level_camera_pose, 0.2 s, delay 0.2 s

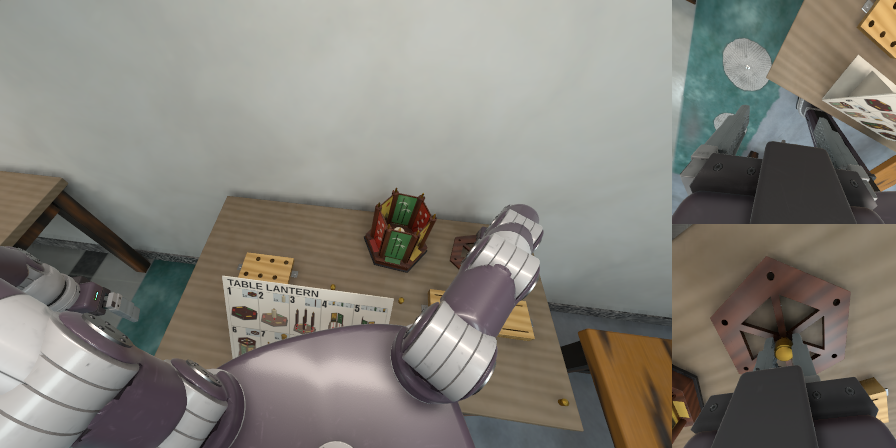R 508 890 477, 0 100 1, 92 0 -39, 25. L -480 609 173, 1 100 -1, 98 0 21, 94. Base. Camera 920, 0 83 56, 100 0 0
R627722369500600501592500461025 L380652293501600499598500521094 B500500500

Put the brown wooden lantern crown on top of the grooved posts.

R626704369501600501592500461000
